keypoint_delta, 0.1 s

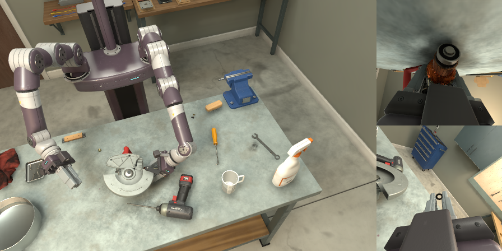R -428 866 439, 67 29 -69, -30 -74 -61, 17. L -206 1073 585, -76 62 -17, 13 -11 -99, 62. Base. Camera 2007, -3 78 62, 100 3 0

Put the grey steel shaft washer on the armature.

R498511499513488510529486525 L498504500498502511501499491 B500500500
